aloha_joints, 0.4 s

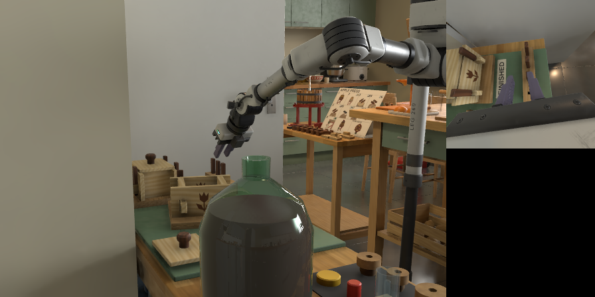R joints -14 102 116 101 81 21 1, 685 -409 141, 8 -66 -75, -99 -12 0, 27. Torso joints 647. Base. Camera 1323 931 432, -43 -89 -18, -90 43 -1
[-0.236, 1.788, 2.026, 1.769, 1.420, 0.366, 0.013, 0.25, 0.647, 0.000, 0.000, 0.000]

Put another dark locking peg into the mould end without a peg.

[-0.245, 1.666, 1.940, 1.710, 1.297, 0.486, 0.323, 0.25, 0.647, 0.000, 0.000, 0.000]
